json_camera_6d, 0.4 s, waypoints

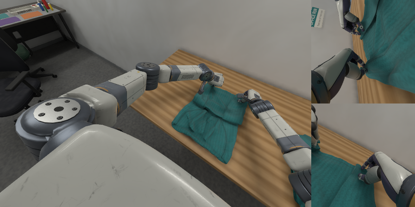R 540 -33 745, 2 17 99, 57 -81 13, 5, tips 15 32 124, 16 62 125, 7 44 74, -10 40 66, -21 39 60. L 386 -129 792, 21 -1 98, -95 -23 20, 0, tips 15 -38 123, 17 -54 124, 7 -45 62, -10 -43 56, -22 -42 51. Base. Head 39 54. Camera 610, 0 -58 -81
{"right": {"position": [0.540, -0.033, 0.745], "rotation": [-0.820, -0.561, 0.109, 0.572, -0.811, 0.126], "gripper": 0.005, "thumb": [0.015, 0.032, 0.124], "index": [0.016, 0.062, 0.125], "middle": [0.007, 0.044, 0.074], "ring": [-0.010, 0.040, 0.066], "little": [-0.021, 0.039, 0.060]}, "left": {"position": [0.386, -0.129, 0.792], "rotation": [-0.227, 0.972, 0.060, -0.951, -0.235, 0.200], "gripper": 0.000, "thumb": [0.015, -0.038, 0.123], "index": [0.017, -0.054, 0.124], "middle": [0.007, -0.045, 0.062], "ring": [-0.010, -0.043, 0.056], "little": [-0.022, -0.042, 0.051]}, "base": [0.000, 0.000, 0.000], "head": [0.677, 0.947]}

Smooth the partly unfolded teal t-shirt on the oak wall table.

{"right": {"position": [0.540, -0.033, 0.746], "rotation": [-0.820, -0.561, 0.109, 0.572, -0.811, 0.126], "gripper": 0.006, "thumb": [0.015, 0.032, 0.124], "index": [0.015, 0.061, 0.125], "middle": [0.006, 0.044, 0.074], "ring": [-0.010, 0.040, 0.065], "little": [-0.021, 0.040, 0.060]}, "left": {"position": [0.377, -0.126, 0.807], "rotation": [-0.239, 0.969, 0.060, -0.951, -0.246, 0.185], "gripper": 0.000, "thumb": [0.020, -0.073, 0.105], "index": [0.023, -0.021, 0.105], "middle": [0.006, -0.045, 0.062], "ring": [-0.010, -0.043, 0.056], "little": [-0.021, -0.042, 0.051]}, "base": [0.000, 0.000, 0.000], "head": [0.677, 0.947]}
